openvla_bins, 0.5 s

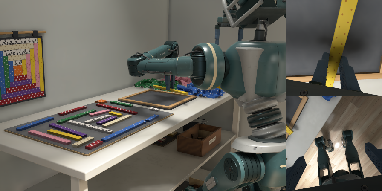R 415 -259 1626, -1 97 22, 97 -5 25, 110. L 139 -43 1741, -1 98 22, 76 -14 63, 21. Base. Camera 419, 1 -97 -22

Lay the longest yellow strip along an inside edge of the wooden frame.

128 128 128 128 128 128 255 152 116 179 128 79 116 37 128 128 128
